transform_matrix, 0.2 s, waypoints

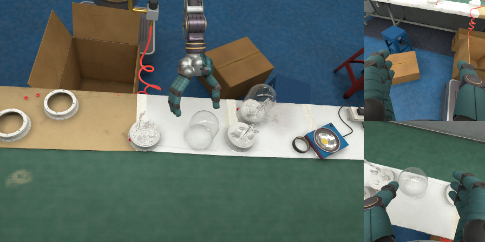R 446 -1181 986, 12 -67 -74, -97 -23 5, 166, tips 0 -97 233, 37 97 235, 0 97 235, -37 97 235. L 614 -24 894, 22 -83 -52, -96 -28 3, 202, tips 0 120 232, 37 -117 234, 0 -117 234, -37 -117 234. Camera 171 -1896 2091, 16 49 -86, 99 -4 16
right matrix: 0.201 -0.972 0.120 0.446 -0.709 -0.229 -0.667 -1.181 0.676 0.049 -0.735 0.986; gripper: 0.166; thumb: 0.000 -0.097 0.233; index: 0.037 0.097 0.235; middle: 0.000 0.097 0.235; ring: -0.037 0.097 0.235
left matrix: 0.173 -0.960 0.220 0.614 -0.490 -0.277 -0.826 -0.024 0.854 0.035 -0.518 0.894; gripper: 0.202; thumb: 0.000 0.120 0.232; index: 0.037 -0.117 0.234; middle: 0.000 -0.117 0.234; ring: -0.037 -0.117 0.234

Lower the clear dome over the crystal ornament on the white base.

right matrix: 0.263 -0.931 0.252 0.487 -0.657 -0.364 -0.660 -1.203 0.707 0.009 -0.708 0.982; gripper: 0.196; thumb: 0.000 -0.116 0.232; index: 0.037 0.111 0.235; middle: 0.000 0.111 0.235; ring: -0.037 0.111 0.235
left matrix: 0.171 -0.960 0.221 0.614 -0.489 -0.277 -0.827 -0.024 0.856 0.034 -0.517 0.894
